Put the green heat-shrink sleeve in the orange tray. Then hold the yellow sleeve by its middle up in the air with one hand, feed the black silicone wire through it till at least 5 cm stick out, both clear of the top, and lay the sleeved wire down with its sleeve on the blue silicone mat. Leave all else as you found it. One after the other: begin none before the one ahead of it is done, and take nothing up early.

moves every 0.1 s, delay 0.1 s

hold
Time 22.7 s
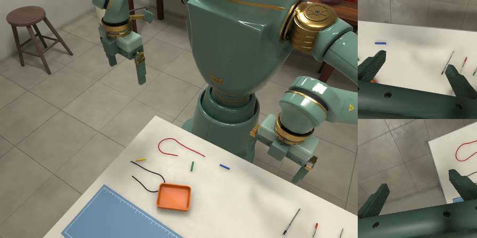C550 R461611388500600500576500435110e432557455 L554631325500600500576500435110e622593337

R500499501 L500499501
hold
Re500501500 Le500502499
R501499500
Re499504499 Le500504498
L501498500
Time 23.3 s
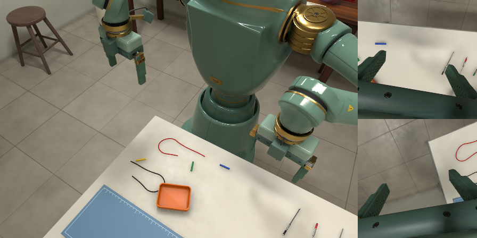C550 R462611388500600500576500435110e432558454 L554631325500600500576500435110e622594337

R500499501e498505500 Le499506498
Re499504500 Le499506497
Re498506499 Le498507496
Re499506499 Le498507497
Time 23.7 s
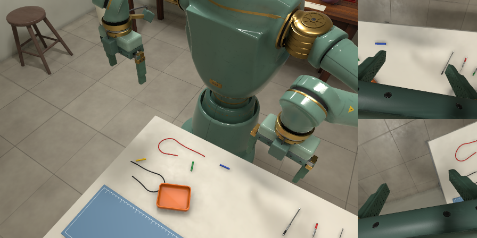C550 R461611388500600500576500435110e432560454 L554631325500600500576500435110e622597335

Re499506499 Le498507497
Re499507499 Le498507496
Re499507499 Le498507496
Re499507499 Le497508496
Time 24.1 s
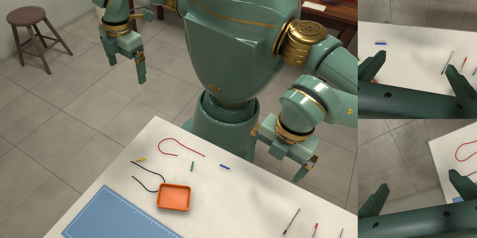C550 R461611388500600500576500435110e431563454 L554631325500600500576500435110e621600334

Re499506498 Le497508496
Re499507498 Le497508496
Re499507498 Le497507496
R500500500e499507498 Le497507496
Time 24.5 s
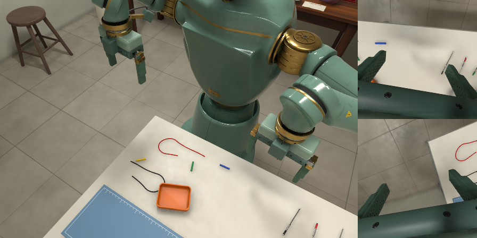C550 R461611388500600500576500435110e430566453 L554631325500600500576500435110e620603332

Re499506498 Le499502498
Re499506498 Le501496500
Re499506499 Le502493501
Re500506499 Le502494501
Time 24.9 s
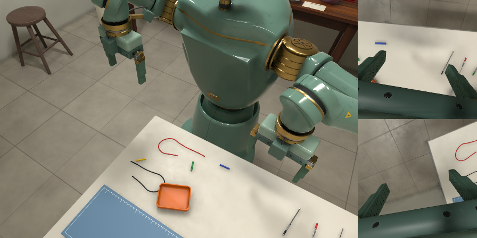C550 R462611388500600500576500435110e430569452 L554631325500600500576500435110e620603332

R500500500
Re500504499 Le502494502
hold
L501500500
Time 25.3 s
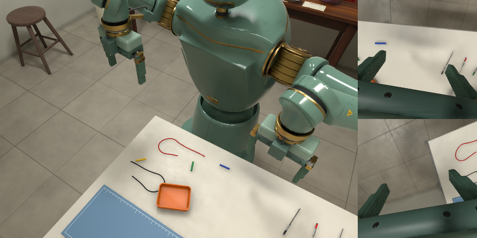C550 R462611388500600500576500435110e430570452 L554631325500600500576500435110e621601333

R500500500
Le501497502
hold
hold
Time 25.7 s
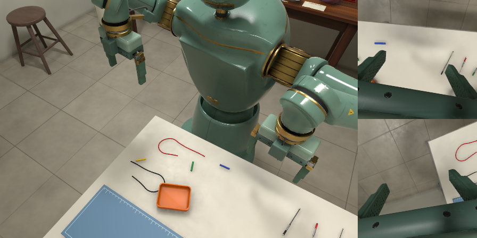C550 R461611388500600500576500435110e430570452 L554631325500600500576500435110e621600333

hold
hold
R500500500500500500460 L493502503500498500460
R500500500500500500460 L484505505500495500460
R500500501500500500460 L472509508499491500460
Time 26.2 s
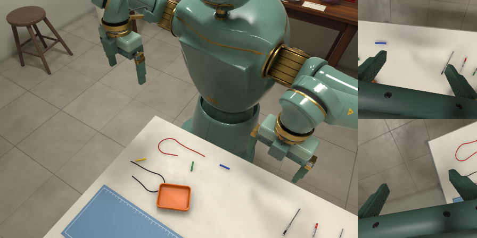C550 R462611388499600500576500435110e430570452 L551632326500600500578500437070e619599332

L462511511499488500460
L455513514500486500500
R500499500500500500460 L452514515500486500500
R500499500500500500460 L451515515500485501500
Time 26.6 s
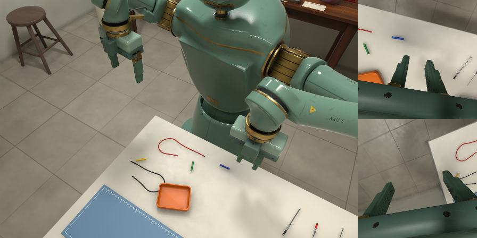C550 R461611388499600500576500435065e430570452 L533637331502600500588499453030e603594326

R500500501500500500460 L451515515500485501500
R500500501500500500480 L453514514500485501500
L457513513499487501500
L467509510499490502500
